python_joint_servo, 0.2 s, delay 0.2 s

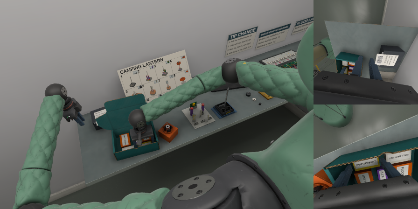R joints 71 5 -101 90 70 -78 99, 635 233 920, 0 0 -100, 18 98 0, 83. L joints 42 53 -34 90 72 -101 -78, 801 494 1081, -3 -17 -98, 98 -18 0, 20. Torso joints 885. Base. Camera 22 327 1805, 68 -22 -70, -40 -91 -10
right.servo_j([1.237, 0.094, -1.760, 1.577, 1.222, -1.363, 1.733])
right.gripper.move(0.083)
left.servo_j([0.741, 0.925, -0.601, 1.567, 1.263, -1.755, -1.369])
left.gripper.move(0.020)
torso.move(0.885)
base.move(0.000, 0.000, 0.000)

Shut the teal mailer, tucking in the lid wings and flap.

right.servo_j([1.343, 0.097, -1.704, 1.655, 1.323, -1.437, 1.632])
